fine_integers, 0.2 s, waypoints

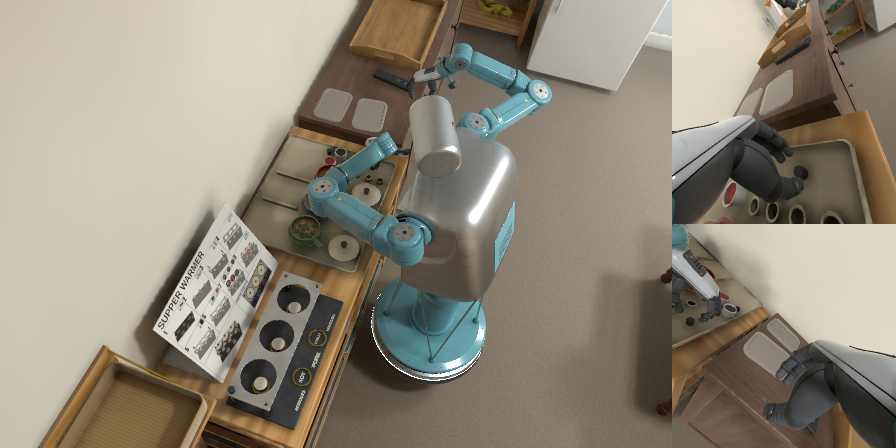R 355 -438 178, 0 0 -100, 99 16 0, 37, tips 15 21 124, 24 73 125, 7 73 125. L 405 -183 49, 0 0 -100, -71 71 0, 32, tips 16 -23 124, 24 -70 126, 6 -71 125. Base. Camera -83 1062 1579, 25 -51 -82, -87 -49 3
35505,-43812,17788,20292,23956,1,3718,1529,2072,12416,2400,7281,12499,682,7298,12510,40457,-18270,4910,11984,-29027,-4,3190,1558,-2342,12436,2371,-6963,12567,631,-7102,12547,0,0,0

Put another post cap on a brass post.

35469,-43762,17788,20218,24020,22,3669,1540,2049,12417,2396,7303,12508,679,7304,12506,40457,-18271,3210,11982,-29027,6,2374,1554,-2672,12436,2371,-6363,12566,631,-6602,12547,-21,45,2
